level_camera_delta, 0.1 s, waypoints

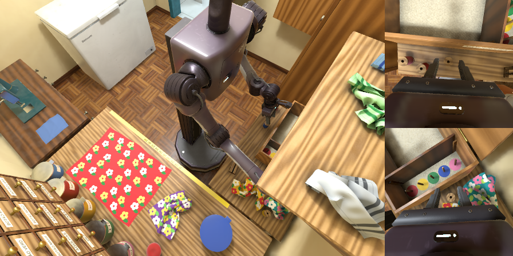R 423 917 169, 45 87 21, 42 0 -91, 43. L 417 936 478, 29 93 -22, -62 0 -79, 49. Base. Camera 1879, -3 91 41, 100 4 0

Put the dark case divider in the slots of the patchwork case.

R490536491499477503503 L502519498500500501500 B500500500
